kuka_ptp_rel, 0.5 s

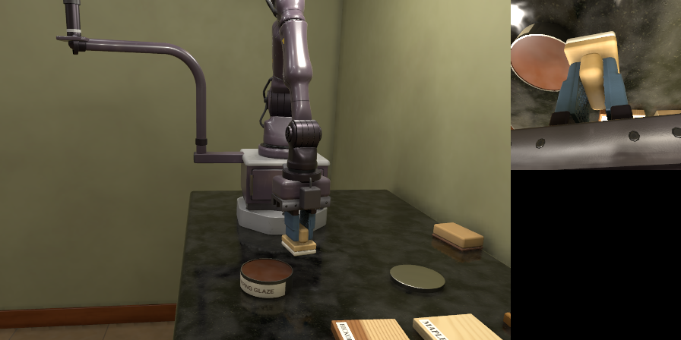R joints 14 36 10 123 -14 23 -5, 333 -28 94, 0 1 -100, -21 98 1, 17. Camera 1056 -203 375, -97 12 -22, 12 99 2

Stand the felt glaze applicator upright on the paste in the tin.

PTP_REL {A1 7.43, A2 3.43, A3 0.65, A4 -6.26, A5 -0.37, A6 3.02, A7 -7.24}
GRIP(0.0)
